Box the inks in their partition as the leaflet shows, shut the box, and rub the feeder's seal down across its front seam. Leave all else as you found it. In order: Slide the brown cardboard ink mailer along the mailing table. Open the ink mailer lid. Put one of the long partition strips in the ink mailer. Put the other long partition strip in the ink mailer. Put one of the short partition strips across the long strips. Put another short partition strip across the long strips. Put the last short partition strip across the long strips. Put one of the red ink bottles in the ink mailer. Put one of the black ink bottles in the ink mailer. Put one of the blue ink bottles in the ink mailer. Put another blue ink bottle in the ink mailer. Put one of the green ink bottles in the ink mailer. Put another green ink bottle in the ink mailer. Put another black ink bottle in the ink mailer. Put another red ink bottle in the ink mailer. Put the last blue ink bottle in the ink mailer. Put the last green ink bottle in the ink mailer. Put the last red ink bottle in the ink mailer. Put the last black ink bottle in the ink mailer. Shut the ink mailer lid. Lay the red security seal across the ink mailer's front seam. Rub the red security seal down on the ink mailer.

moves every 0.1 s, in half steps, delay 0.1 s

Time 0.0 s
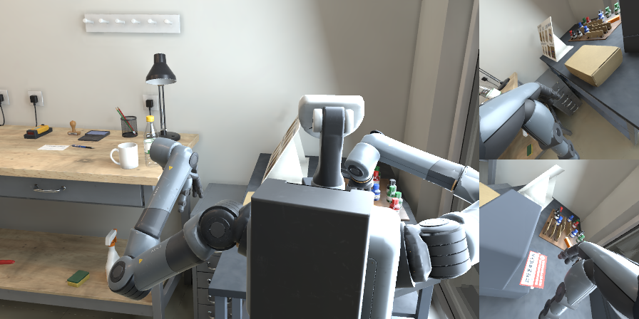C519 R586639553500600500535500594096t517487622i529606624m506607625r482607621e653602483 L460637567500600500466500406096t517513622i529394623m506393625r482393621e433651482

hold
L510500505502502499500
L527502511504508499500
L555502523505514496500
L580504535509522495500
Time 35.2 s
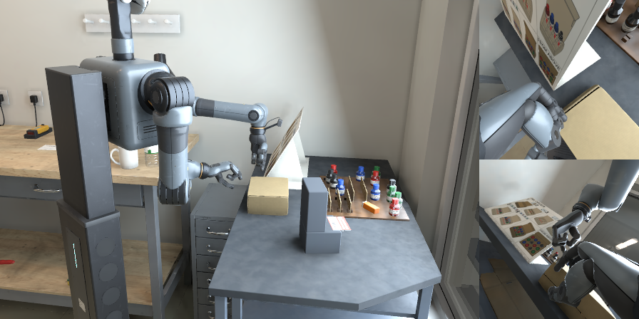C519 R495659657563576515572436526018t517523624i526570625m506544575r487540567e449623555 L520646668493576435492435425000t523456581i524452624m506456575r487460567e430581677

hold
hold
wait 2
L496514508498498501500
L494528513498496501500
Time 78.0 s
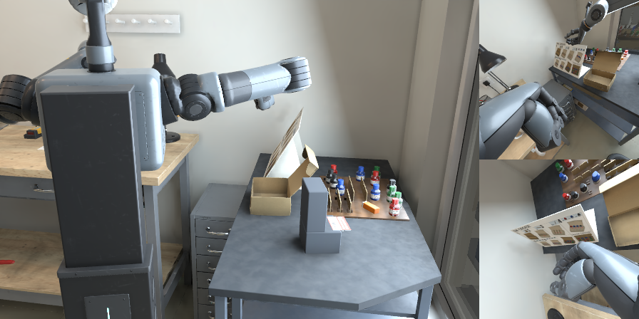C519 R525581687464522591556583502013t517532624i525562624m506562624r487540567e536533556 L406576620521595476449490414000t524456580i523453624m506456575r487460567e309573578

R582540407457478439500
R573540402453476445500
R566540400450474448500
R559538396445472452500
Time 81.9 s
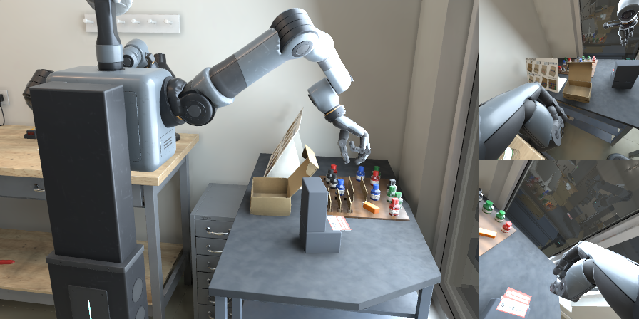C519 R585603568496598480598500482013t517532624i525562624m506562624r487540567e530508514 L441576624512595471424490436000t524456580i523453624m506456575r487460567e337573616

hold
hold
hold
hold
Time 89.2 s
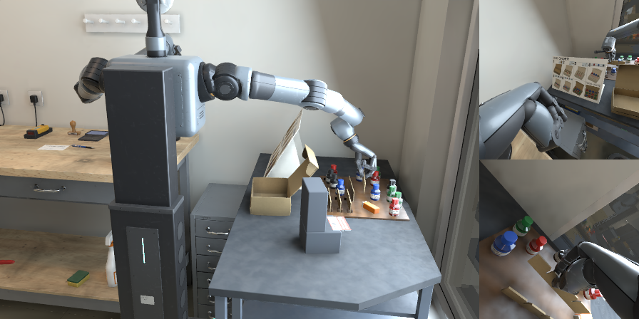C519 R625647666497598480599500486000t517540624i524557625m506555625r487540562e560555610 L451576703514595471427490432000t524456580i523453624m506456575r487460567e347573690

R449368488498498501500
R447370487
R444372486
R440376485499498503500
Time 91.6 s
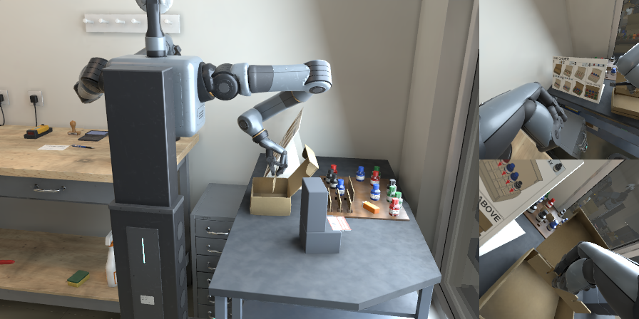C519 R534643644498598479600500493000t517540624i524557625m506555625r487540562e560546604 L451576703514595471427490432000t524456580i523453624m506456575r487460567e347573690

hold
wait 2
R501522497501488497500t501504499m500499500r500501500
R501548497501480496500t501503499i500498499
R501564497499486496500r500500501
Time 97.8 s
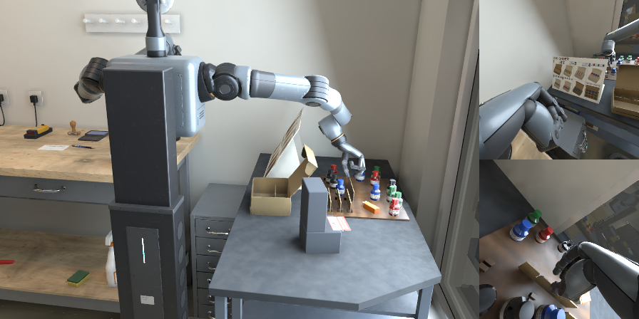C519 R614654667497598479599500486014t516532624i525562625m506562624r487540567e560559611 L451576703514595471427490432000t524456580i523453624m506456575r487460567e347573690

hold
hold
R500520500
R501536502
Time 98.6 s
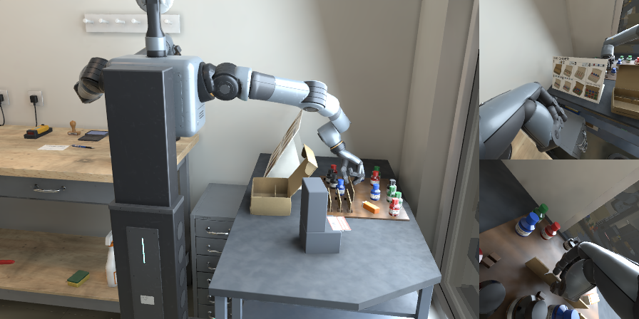C519 R614662668497598479599500487008t516535623i525558624m506560624r487540567e559565613 L451576703514595471427490432000t524456580i523453624m506456575r487460567e347573690

Ri500496500m500495500
Rt500504500i500496500m500495500
Rt500505500i500496500m500495500
Rt500501500i500499500m500497500
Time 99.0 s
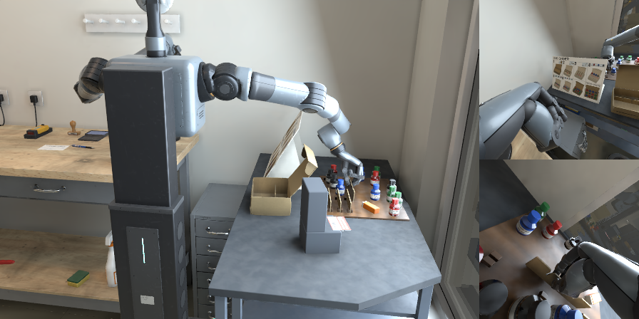C519 R613662668497598479599500487000t516538624i524555625m506555625r487540567e559565613 L451576703514595471427490432000t524456580i523453624m506456575r487460567e347573690

Rt501505498i500499499m500499499r500500499
R499498498r500500497
R500486500t501507498i500497499m500498499
R500470500i500496499m500497499r500500497
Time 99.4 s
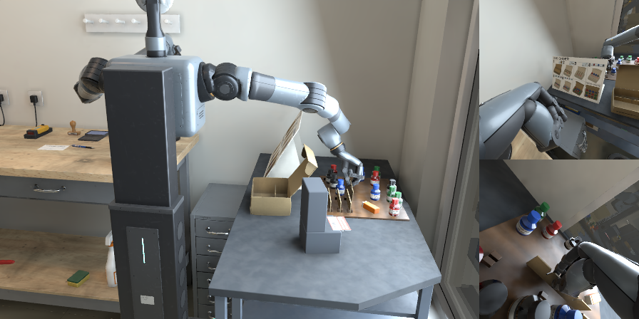C519 R614662667497598479599500487000t517539624i524555624m506555625r487540565e559564613 L451576703514595471427490432000t524456580i523453624m506456575r487460567e347573690

R496444499
R490418497
R476394494r500501499
R460378489
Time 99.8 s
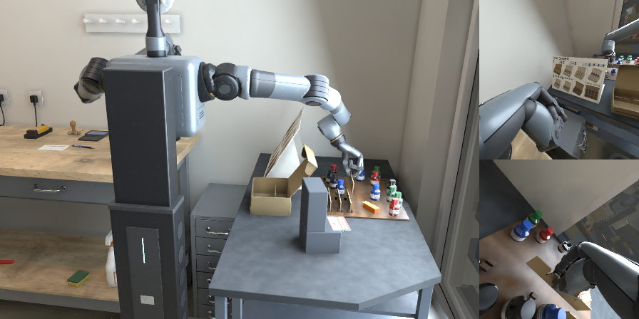C519 R612648667498598480599500487000t516539624i524554625m506555625r487540563e560551608 L451576703514595471427490432000t524456580i523453624m506456575r487460567e347573690

R451370488
R448370485499498503500
R446374485
R440376485
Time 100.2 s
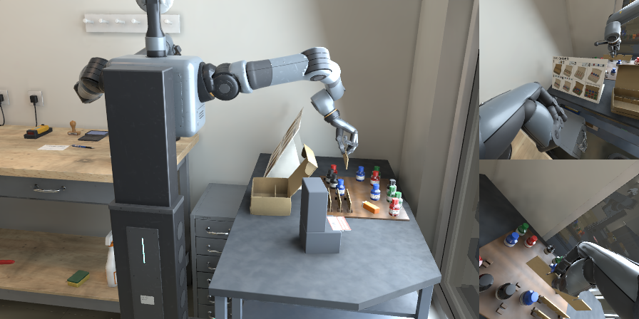C519 R602620664498598480599500488000t516539624i524554625m506555625r487541562e556526601 L451576703514595471427490432000t524456580i523453624m506456575r487460567e347573690

R426386482498498501500
R409398477
R393422472501498502500
R380446468e445444458
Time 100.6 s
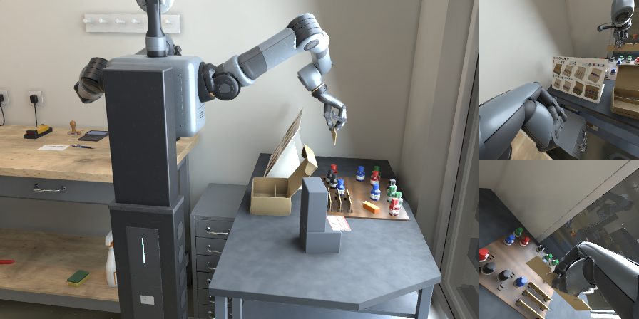C519 R585597660499598480599499489000t516539624i524554625m506555625r487541562e542504595 L451576703514595471427490432000t524456580i523453624m506456575r487460567e347573690

R372476467499498503500e469480456
R370504468499496503500e490502465
R377534470e507512489
R384560471499498503500
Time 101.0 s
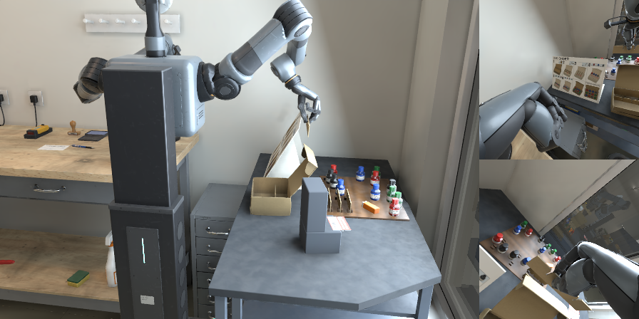C519 R554596652499598480600499492000t516539624i524554625m506555625r487541562e539502588 L451576702514595471427490432000t524456580i523453624m506456575r487460567e347572690

R396584475
R410602479499498503500
R426614484
R438620486500498500500
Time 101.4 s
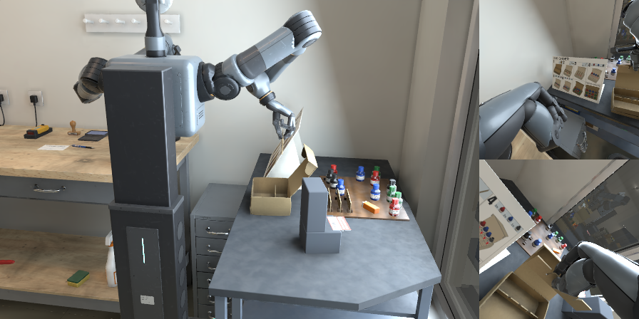C519 R534617647498598479600500493000t516539624i524554625m506555625r487541562e554521600 L451576703514595471427490432000t524456580i523453624m506456575r487460567e347572690

R444618486
R447610487
R461584491
R477556495
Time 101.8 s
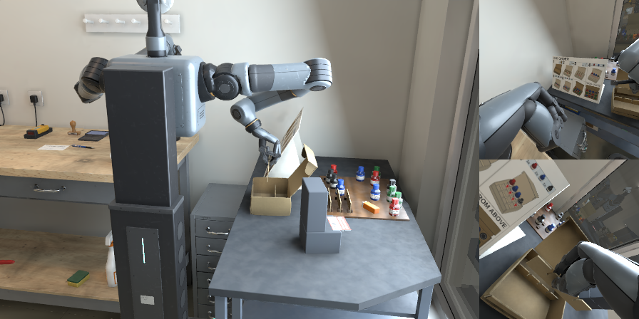C519 R524640645499598479600500494000t516539624i524554625m506555625r487541562e560554607 L451576703514595471427490432000t524456580i523453624m506456575r487460567e347572690

R493528498
R499510498
hold
R500500500
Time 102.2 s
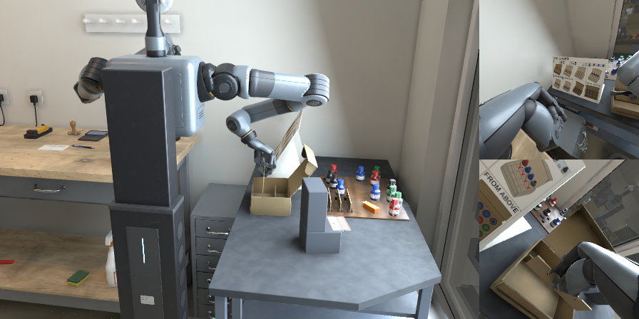C519 R523643644499598479600500494000t516539624i524554625m506555625r487541562e560557607 L451576703514595471427490432000t524456580i523453624m506456575r487460567e347572690

hold
hold
hold
R501520504501498496500
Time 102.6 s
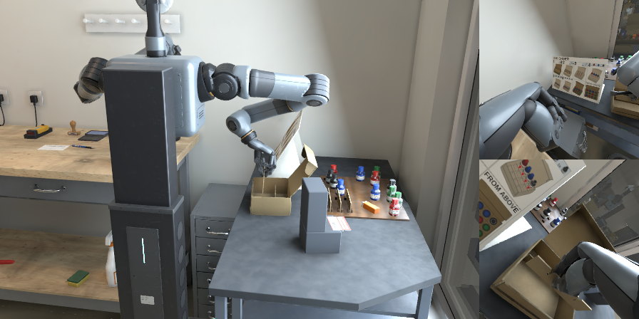C519 R523643644499598479600500494000t516539624i524554625m506555625r487541562e560557608 L451576703514595471427490432000t524456580i523453624m506456575r487460567e347572690

R502544506499496492500t500504499
R499562504498496494500i500497499
R499568503m500498499r500500501
R500562500t501504499i500498500
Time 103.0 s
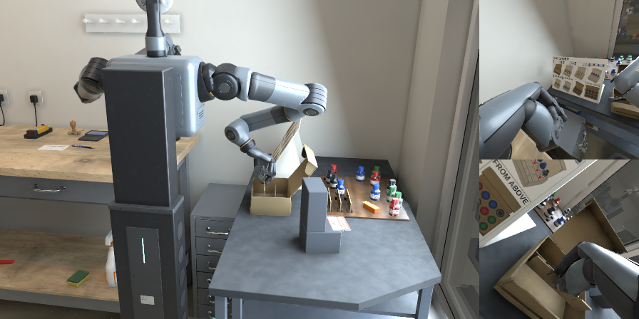C519 R524657645503597478600496496000t516539624i524554625m506554625r487541562e558568610 L451576703514595471427490432000t524456580i523453624m506456575r487460567e347572690

R499550498r500500502
R499528498
R499510498m500499500
Rt500503499
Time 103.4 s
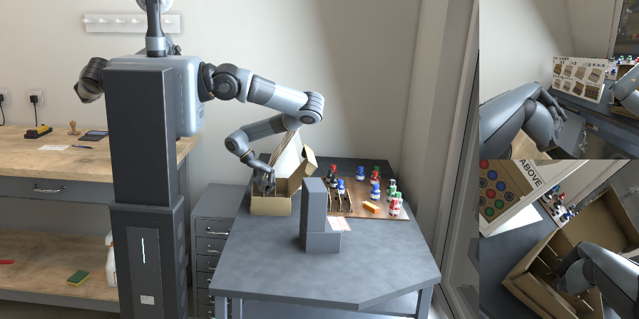C519 R524663645503598478600496496000t516539624i524554625m506555625r487541564e557573610 L451576703514595471427490432000t524456580i523453624m506456575r487460567e347572690

hold
Rm500498499r500499501
hold
hold
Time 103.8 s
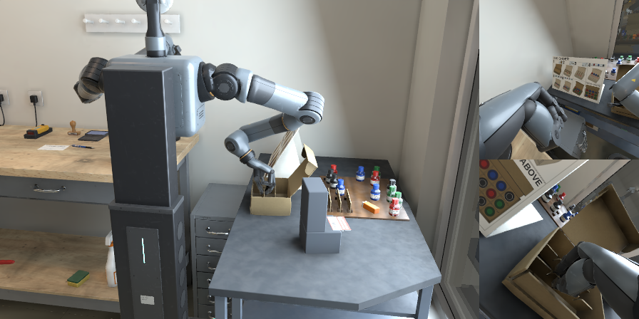C519 R524662645503598478600496496000t516538624i524554625m506555625r487540565e557573610 L451576703514595471427490432000t524456580i523453624m506456575r487460567e347572690

R502502499501502496500
R501504497502504493500
R501506497502502495500e498506507
R501506497t500503499e500498511
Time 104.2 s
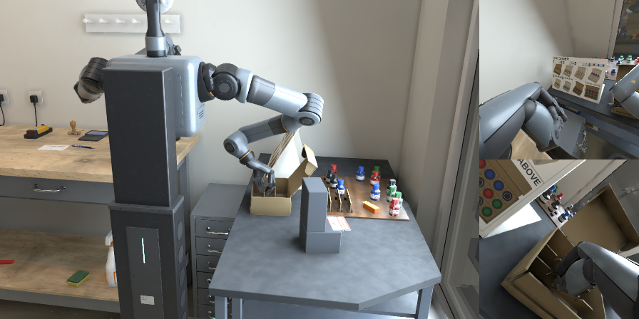C519 R524664645506598479600492495000t516538624i524554625m506555625r487540565e556574611 L451576703514595471427490432000t524456580i523453624m506456575r487460567e347573690

R500504500t500501500i500499500m500499500
Rt500499500i500501500m500501500
R500502500t500499500i500502500m500502500
Rt500498500i500503500m500503500
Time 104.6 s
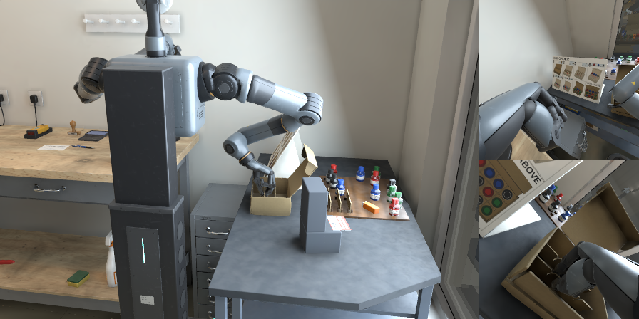C519 R524664645506598479600492495002t516537624i524555625m506555625r487540565e556574611 L451576703514595471427490432000t524456580i523453624m506456575r487460567e347572690

Rt500497500i500503500m500503500
Rt500495500i501506500m500505500
Rt501496500r500500501
hold
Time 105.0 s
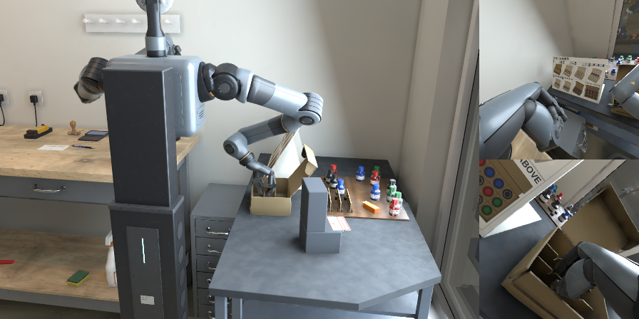C519 R524664645506598479600492495012t516532624i525561625m506561625r487540565e556574611 L451576703514595471427490432000t524456580i523453624m506456575r487460567e347572690

Rr500500502
Rr500500501
hold
hold
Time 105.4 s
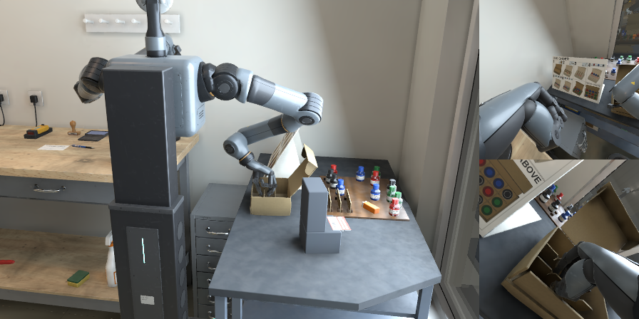C519 R524664645506598479600492495013t517532624i525562625m506561625r487540567e556574611 L451576703514595471427490432000t524456580i523453624m506456575r487460567e347572690

hold
hold
hold
R500490500
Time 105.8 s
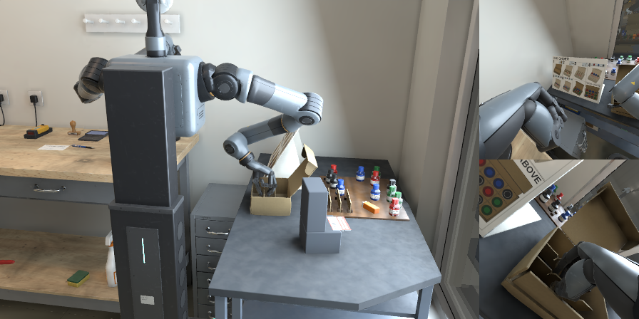C519 R524664645506598479600492495013t517532624i525562625m506561625r487540567e556574611 L451576703514595471427490432000t524456580i523453624m506456575r487460567e347572690

R500478500
R500464500
R500454500
R500452500
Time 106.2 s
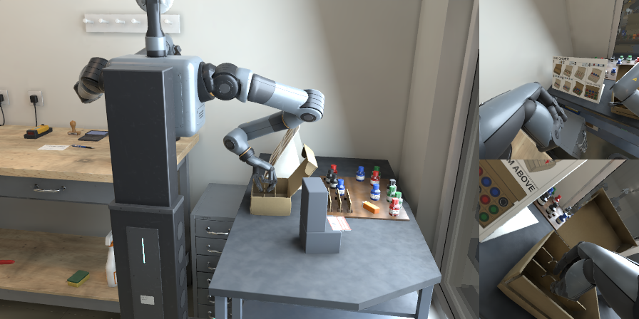C519 R524655645506598480600492495013t517532624i525562625m506561625r487540567e558569611 L451576703514595471427490432000t524456580i523453624m506456575r487460567e347572690

R500460500
R500478500
hold
hold
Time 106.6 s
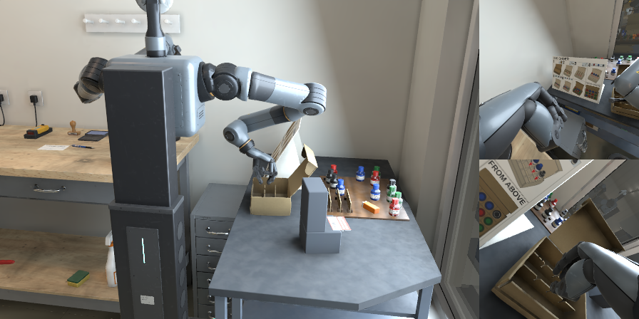C519 R524651645506598479600493495013t517532624i525562625m506561625r487540567e559566611 L451576703514595471427490432000t524456580i523453624m506456575r487460567e347573690

hold
R512482492503514497500m500501500
R528460484507532491500
R544436474512550487500
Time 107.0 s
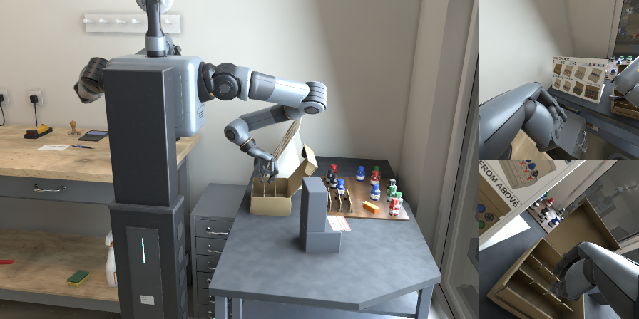C519 R527647643507598481598490483013t517532624i525562625m506562625r487540567e560562609 L451576703514595471427490432000t524456580i523453624m506456575r487460567e347572690

R556418467515564484500
R563410463517572481500
R565406462517576481500
R563406463517576481500
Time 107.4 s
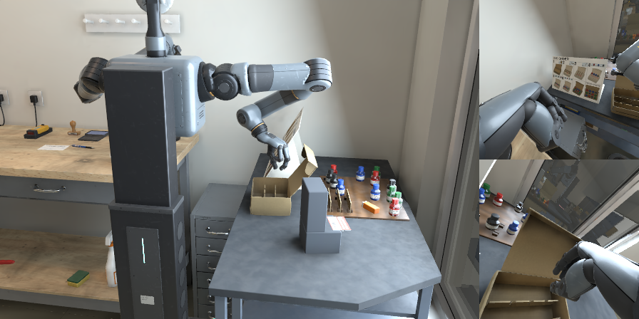C519 R542626635513599490570484430014t517532624i525562625m506562625r487540567e559536603 L451576703514595471427490432000t524456580i523453624m506456575r487460567e347573690

R564406465517574481500
R564412465517574481500
R567416468517576481500e425392467
R569430473515576482500
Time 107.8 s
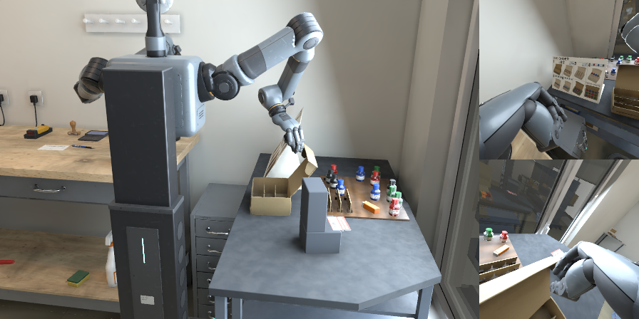C519 R554609629522597493527487404014t517532624i525562625m506562625r487540567e544506596 L451576703514595471427490432000t524456580i523453624m506456575r487460567e347572690

R575446478512574481500
R581464484510574480500
R586480491510574480500
R589498498508574480500
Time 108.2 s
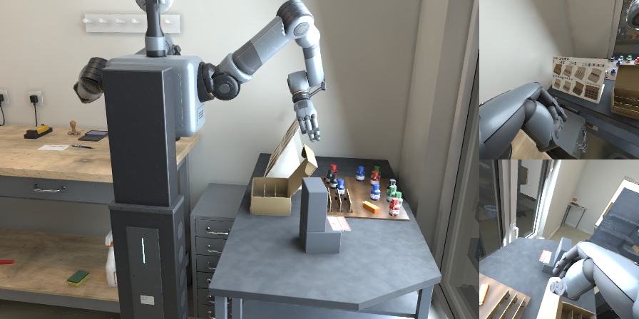C519 R574600625531594486463498407014t517532624i525562625m506562625r487540567e541503594 L451576703514595471427490432000t524456580i523453624m506456575r487460567e347572690

R591514504505574479500
R597532510503576480500
R602548517502576480500
R596562519502574482500
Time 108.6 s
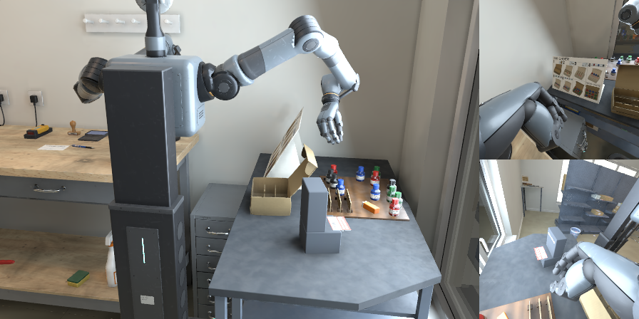C519 R594608627531590469419508442014t517532624i525562625m506562625r487540567e553520599 L451576703514595471427490432000t524456580i523453624m506456575r487460567e347573690

R583576519504574486500
R556590520507574491500
R522602520513568495500
R476604515518552504500
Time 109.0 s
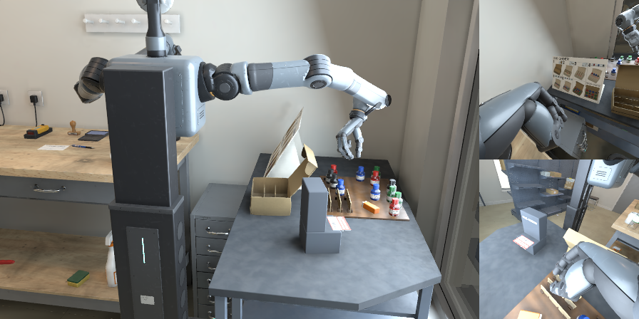C519 R604625630517591461402513487014t517532624i525562625m506562625r487540567e560547604 L452576703514595471427490432000t524456580i523453624m506456575r487460567e347573690

R438604511524536513500
R420598507526526514500
R421590505524520515500
R444570505519512510500
